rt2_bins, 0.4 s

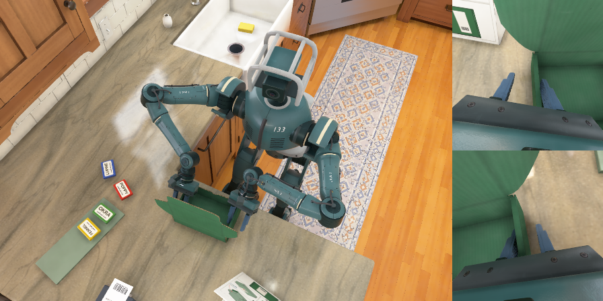R 513 -171 31, 63 7 -77, 13 -99 2, 34. L 472 77 67, 69 6 -72, -6 -99 -14, 52. Base. Camera 916 343 1402, -45 -30 -84, -53 85 -2

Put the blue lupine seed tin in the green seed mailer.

0 122 128 165 128 128 128 176 128 128 128 128 128 128 134 128 128 128
